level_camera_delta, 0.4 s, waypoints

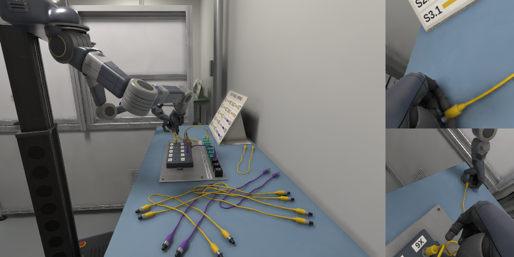R -92 301 1048, 4 100 6, -35 -4 93, 10, tips 15 29 124, 15 64 125, 7 43 74, -10 40 66, -21 39 60. L -163 409 1409, 0 100 1, -89 1 -45, 4, tips 17 -33 107, 18 -59 108, 7 -43 74, -10 -40 66, -22 -39 60. Base. Camera 405, 0 26 96, 100 1 0

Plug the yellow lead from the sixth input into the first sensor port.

R500500500500500500501t500500500i500500500m500500500r500500500l501500500 L498503499500500501496t502492496i502507496m500500495r500500496l501500497 B500500500
